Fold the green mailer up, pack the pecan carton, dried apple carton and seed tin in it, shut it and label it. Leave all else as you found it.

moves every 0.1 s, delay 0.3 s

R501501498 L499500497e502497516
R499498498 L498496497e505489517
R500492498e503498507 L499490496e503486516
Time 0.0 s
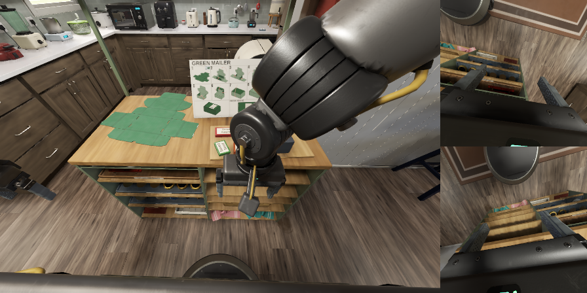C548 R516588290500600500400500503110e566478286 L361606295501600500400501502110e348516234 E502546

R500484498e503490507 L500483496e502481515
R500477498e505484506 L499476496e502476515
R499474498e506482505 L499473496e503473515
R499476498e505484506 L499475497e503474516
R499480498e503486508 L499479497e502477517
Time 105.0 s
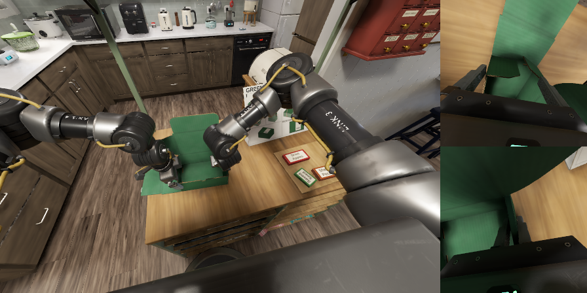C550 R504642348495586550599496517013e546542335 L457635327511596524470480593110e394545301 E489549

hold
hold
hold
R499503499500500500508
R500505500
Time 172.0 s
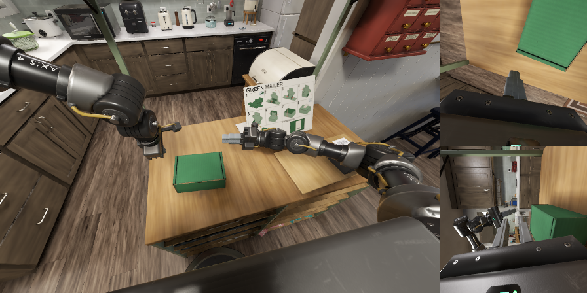C550 R504609353400501507502599517020e624591304 L445612339493594534519534408000e406507294 E489549

R554500524500541501504
R555501522501541500500
R556501519501541500500
R558502516501542500500
R559502514501542500506
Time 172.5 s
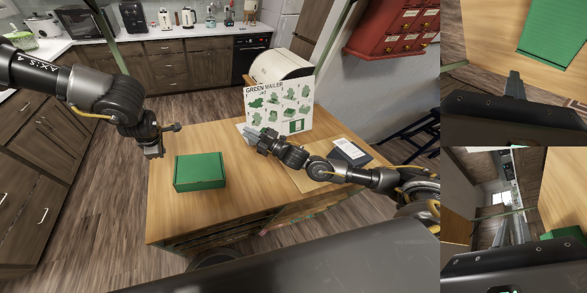C550 R528607364427501568500600499020e637594287 L445612339493594534519535408000e406507294 E489549

R559503510501542500500
R558503507501541500500e426564496
R559504503501542500500e409563492
R561505500500543499500e397554494
R561505496499543499500e395536503
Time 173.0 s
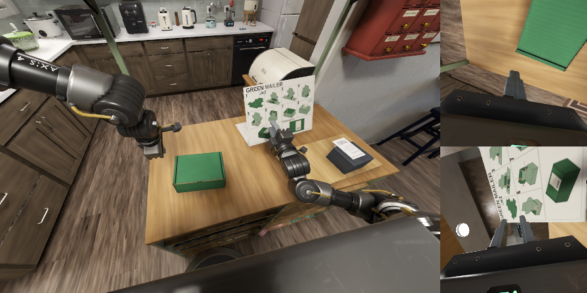C550 R560607373492500600500600500026e623617278 L445612339493594534519535408000e406507294 E489549

R561505493500543499503e400517515
R559505491500543500500e408500528
R557506489500542500500e419485541
R556507488499542499500e431472553
R553511488499540499500e446461561
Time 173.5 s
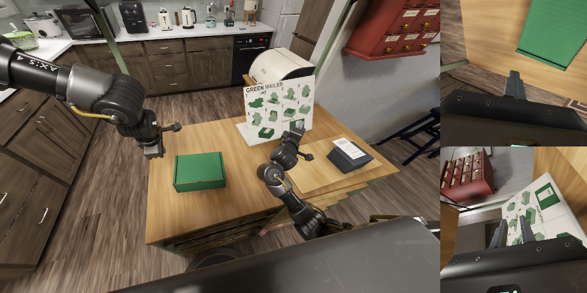C550 R593609374563500578500600500026e578640274 L445612339493594534519535408000e407507294 E489549

R543522491499531500500e463460555
R533532495499521500500e477463545
R523540498500511500500e489474531
R514539501e499483521
R506524501
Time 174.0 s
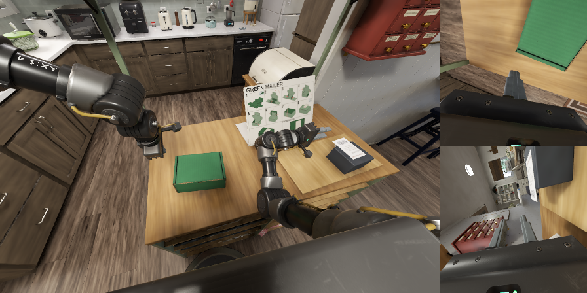C550 R623615368598500518500600500029e549629294 L445612339493594534519535408000e407507294 E489549

R502508500
hold
hold
hold
R500499498
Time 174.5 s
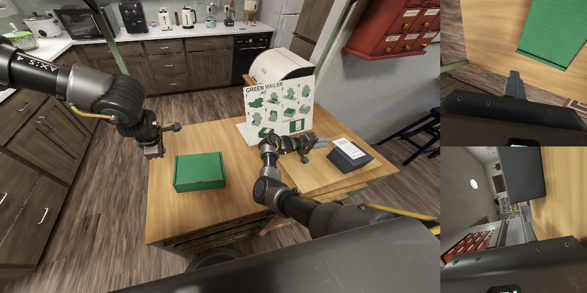C550 R630631368600500509500600500029e547625299 L445612339493594534519535408000e406507294 E489549

R500498498
hold
hold
hold
R513499500
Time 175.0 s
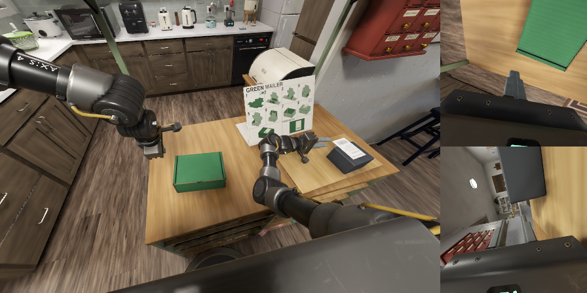C550 R630630368600500509500600500029e546625299 L445612339493594534519535408000e406507294 E489549

R525499503
R529499502
R523500500
R513500498
hold
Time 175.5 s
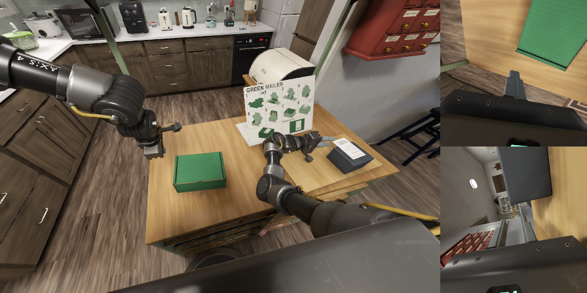C550 R637630370600500509500600500029e550624301 L445612339493594534519535408000e407507294 E489549

hold
R501499497500500500471
R501500497
hold
hold
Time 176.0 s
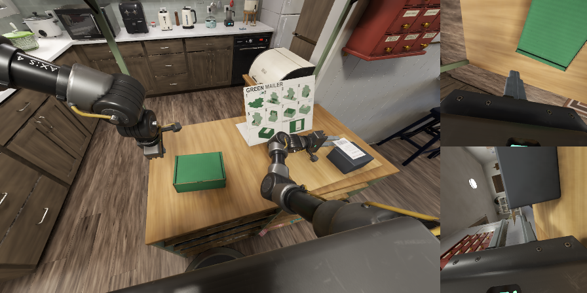C550 R641630370600500509500600500029e554624302 L445612339493594534519535408000e407507294 E489549

hold
hold
R500498499
R497494507
R494487515
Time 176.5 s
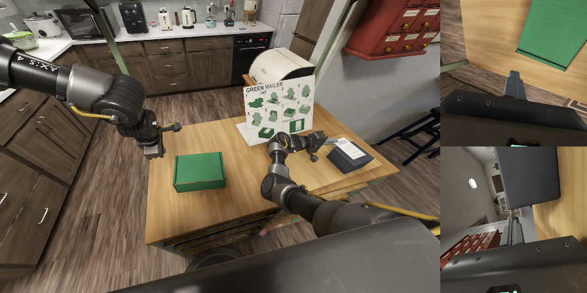C550 R641630370600500509500600500000e554624302 L445612339493594534519535408000e406507294 E489549

R494474515
R496461510
R498454505
R499455502
R500472500
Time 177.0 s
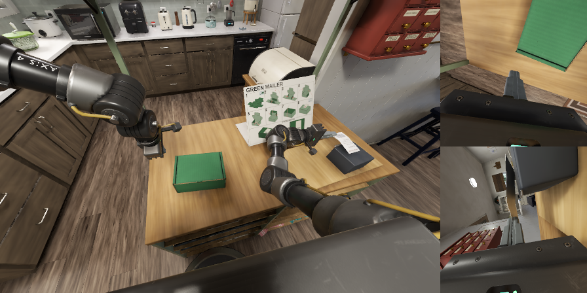C550 R639622376600500509500600500000e553620307 L445612339493594534519534408000e407507294 E489549

hold
R501499498
hold
R497500496500498500500
R480499495500487500500
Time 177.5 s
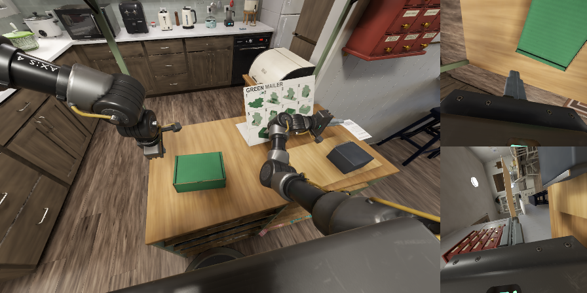C550 R638607378600500509500600500000e553616311 L445612339493594534519535408000e406507294 E489549

R460498494500476500500e489537457
R448498492500470499500
R445497491500468499500
R443497491500467500500
R444497492500468500500
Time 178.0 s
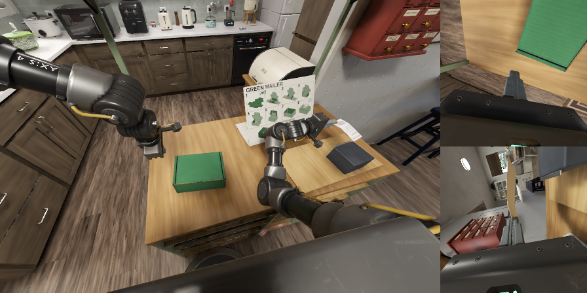C550 R627607377595501532500600500000e550626299 L445612339493594534519534408000e406507294 E489549

R442498491501468499500
R441499489501467499500
R441499487500467499500
R441500486500467500500
R441501484501467500500
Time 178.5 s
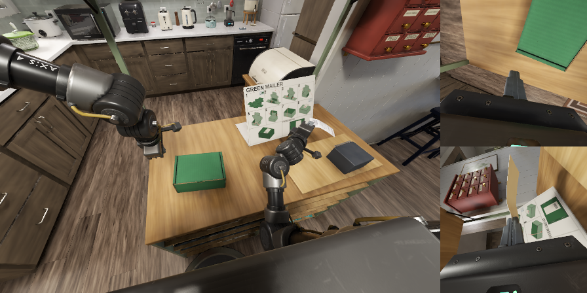C550 R597605373561500579500600500000e550642268 L445612339493594534519534408000e406507294 E489549

R441502482501467500500
R441503480500466500500
R440504477500466500500
R440506475500466499500
R440507473500466499500
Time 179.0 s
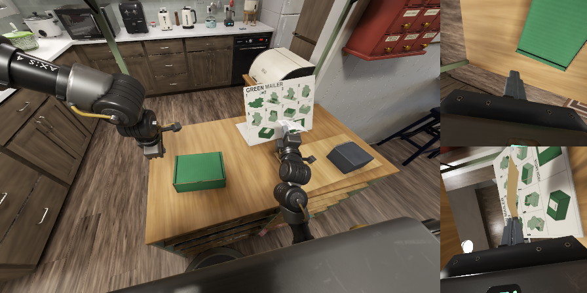C550 R565604365507499600500600501000e574646245 L445612339493594534519534408000e406507294 E489549

R442508470499466500500
R443508468499466500500 L502501499
R443508467500466500500 L517502502
R445509466500467500500 L534503507
R447510465500467500500 L544504509
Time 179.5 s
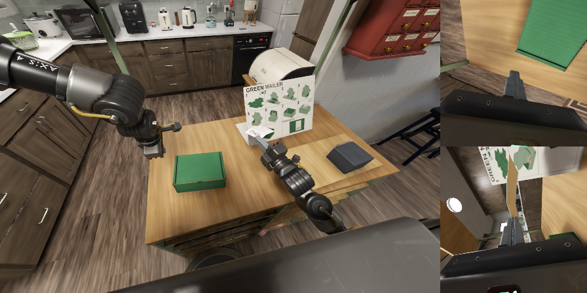C550 R534607351449500586500600500000e610635245 L445612339493594534519535408000e406507294 E489549

R448510464500466500500 L547503510
R449511463499466499500 L545503509500500499500e540513514
R451513464499468499500 L544503508
R463522473495476500500 L543503509
R478531484492485499500 L543504508
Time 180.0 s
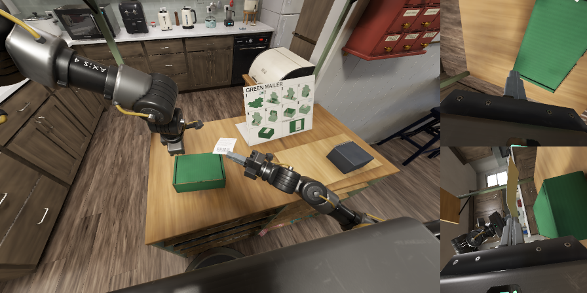C550 R505611332410499543500600500000e619627262 L464613344492594533519534408000e421510299 E489549

R492525493494493499500 L529502505
L512501500
hold
hold
hold
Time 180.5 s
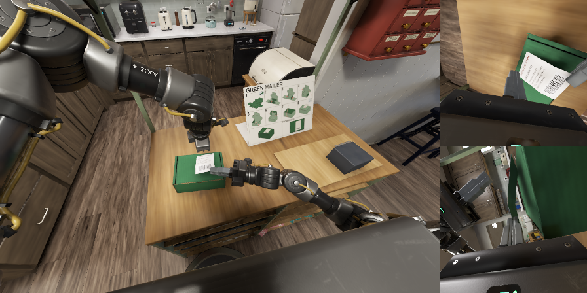C550 R491622323401502514501600492000e612627273 L483615348493594533519534408000e440514303 E489549

hold
R501502499
R501502499 L500500498
hold
hold
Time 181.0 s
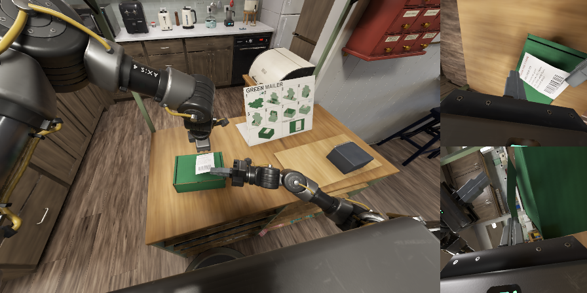C550 R492622323401502514501600492000e612627274 L483615348493594534519534408000e441514303 E489549

R500501499499500500500
R501501499
R500502498499500500500 L501505497
R499504496496500499500 L501517495
R499507496493501499500 L502526494e500530511
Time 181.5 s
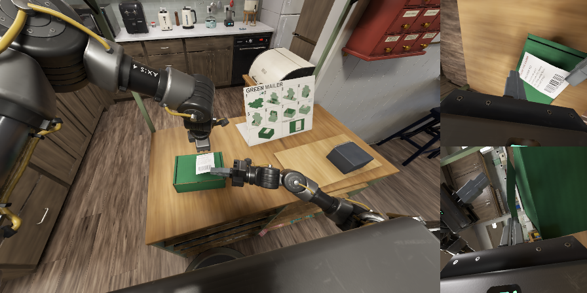C550 R492622323401502514501600492000e612627274 L483615348493594534519534408000e441514303 E489549

R500510497489501499500 L502527493e498534512
R500511498489501499500 L501523493e498528509
R500507499493500499500 L500519494e500521506
L500514495e500518505
L500510497
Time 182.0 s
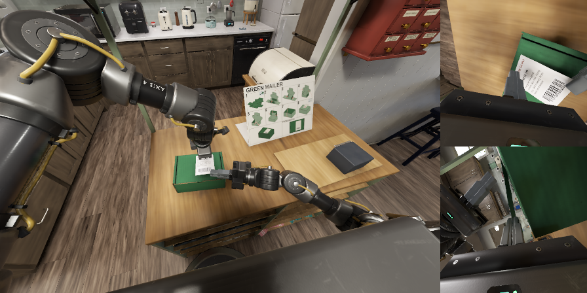C550 R492625322401505514502598479000e612628273 L483625347493594533519534408000e441522306 E489549

R500501498501500500513 L500508498
hold
hold
hold
hold
